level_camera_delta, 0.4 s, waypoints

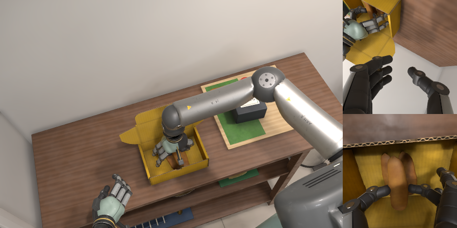R -55 1185 539, -2 100 3, -95 -1 -31, 30, tips 0 -26 129, 23 78 145, 0 22 130, -23 79 144. L -243 1017 353, -3 50 87, -85 44 -28, 31, tips 0 25 145, 23 -23 146, 0 -23 146, -23 -23 146. Base. Camera 1226, -5 86 51, 100 6 0

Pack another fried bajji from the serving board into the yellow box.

R500513500500500500486t500505498i500500500m500492497r500500500 L500500500500501501501t500500500i500500500m500500500r500500500 B500500500
